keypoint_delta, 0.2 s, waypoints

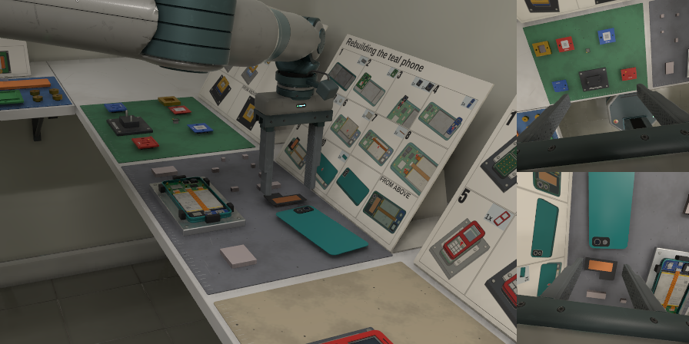R 72 449 1053, -1 100 0, -91 -1 -42, 76. L -249 241 1429, 0 100 0, 39 0 -92, 128. Base. Camera 1314, 2 38 93, 100 -4 0

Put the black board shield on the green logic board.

R503512500503499499503501499 L500500500 B500500500
